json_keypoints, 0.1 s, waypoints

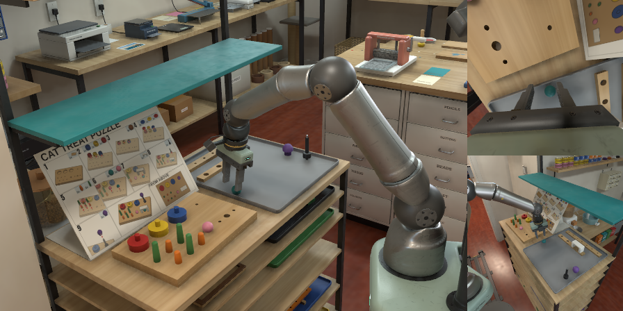R 540 -169 62, 12 -2 -99, 78 -61 11, 46. Base. Camera 192 1165 832, 22 -87 -44, -97 -22 -5
{"arm": {"points": [524.6, -166.7, 180.9, 513.8, -148.7, 58.3, 565.3, -189.0, 65.5]}, "base": [0.0, 0.0, 0.000]}

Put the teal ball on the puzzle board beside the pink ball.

{"arm": {"points": [532.4, -186.1, 177.1, 510.0, -170.7, 55.7, 566.8, -203.7, 58.9]}, "base": [0.1, 0.2, 0.000]}
